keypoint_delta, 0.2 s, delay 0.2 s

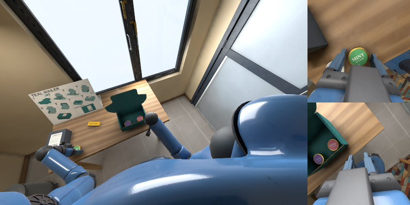R -5 724 326, 4 94 34, 99 0 -11, 32. L -586 843 150, 7 97 25, 96 0 -28, 76. Base. Camera 862, 0 82 57, 100 0 0

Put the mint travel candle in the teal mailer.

R500500500 L500500500480500506520500494 B500500500
